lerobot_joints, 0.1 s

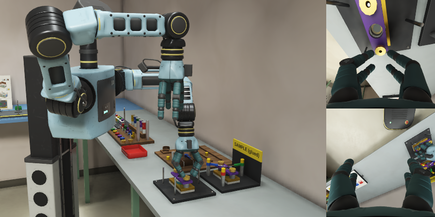R joints -10 132 32 109 -45 91 125, 389 -272 381, 0 0 -100, 0 100 0, 112, tips 19 -66 131, 19 66 131, -19 66 131, -19 -66 131. L joints 93 25 -108 108 -96 62 103, 414 1 91, 7 -19 -98, 94 33 0, 27, tips 19 22 131, 19 -21 131, -19 -21 131, -19 21 131. Torso joints 663. Base. Camera 509 -1156 566, -16 97 -20, 99 16 1
{"right_j1.pos": -9.8, "right_j2.pos": 132.0, "right_j3.pos": 31.7, "right_j4.pos": 109.1, "right_j5.pos": -45.3, "right_j6.pos": 90.6, "right_j7.pos": 125.1, "right_grip.pos": 100, "right_thumb_x.pos": 18.6, "right_thumb_y.pos": -65.8, "right_thumb_z.pos": 131.2, "right_index_x.pos": 18.6, "right_index_y.pos": 65.7, "right_index_z.pos": 131.2, "right_middle_x.pos": -18.6, "right_middle_y.pos": 65.7, "right_middle_z.pos": 131.2, "right_ring_x.pos": -18.6, "right_ring_y.pos": -65.7, "right_ring_z.pos": 131.2, "left_j1.pos": 92.7, "left_j2.pos": 25.4, "left_j3.pos": -107.6, "left_j4.pos": 107.9, "left_j5.pos": -95.9, "left_j6.pos": 61.9, "left_j7.pos": 103.0, "left_grip.pos": 24, "left_thumb_x.pos": 18.8, "left_thumb_y.pos": 21.6, "left_thumb_z.pos": 131.4, "left_index_x.pos": 18.6, "left_index_y.pos": -21.2, "left_index_z.pos": 130.8, "left_middle_x.pos": -18.6, "left_middle_y.pos": -20.9, "left_middle_z.pos": 130.8, "left_ring_x.pos": -18.6, "left_ring_y.pos": 21.1, "left_ring_z.pos": 131.0, "t1.pos": 663.3, "forward.pos": 0.0, "left.pos": 0.0, "turn_left.pos": 0.0}

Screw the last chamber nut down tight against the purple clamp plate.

{"right_j1.pos": -9.8, "right_j2.pos": 132.0, "right_j3.pos": 31.7, "right_j4.pos": 109.1, "right_j5.pos": -45.4, "right_j6.pos": 90.6, "right_j7.pos": 125.1, "right_grip.pos": 100, "right_thumb_x.pos": 18.6, "right_thumb_y.pos": -65.8, "right_thumb_z.pos": 131.2, "right_index_x.pos": 18.6, "right_index_y.pos": 65.7, "right_index_z.pos": 131.2, "right_middle_x.pos": -18.6, "right_middle_y.pos": 65.7, "right_middle_z.pos": 131.2, "right_ring_x.pos": -18.6, "right_ring_y.pos": -65.7, "right_ring_z.pos": 131.2, "left_j1.pos": 92.0, "left_j2.pos": 23.0, "left_j3.pos": -108.7, "left_j4.pos": 108.5, "left_j5.pos": -104.7, "left_j6.pos": 65.0, "left_j7.pos": 146.3, "left_grip.pos": 24, "left_thumb_x.pos": 18.8, "left_thumb_y.pos": 21.2, "left_thumb_z.pos": 130.9, "left_index_x.pos": 18.6, "left_index_y.pos": -21.2, "left_index_z.pos": 131.0, "left_middle_x.pos": -18.6, "left_middle_y.pos": -21.2, "left_middle_z.pos": 130.9, "left_ring_x.pos": -18.6, "left_ring_y.pos": 20.6, "left_ring_z.pos": 130.7, "t1.pos": 663.4, "forward.pos": -0.3, "left.pos": 0.1, "turn_left.pos": 0.0}
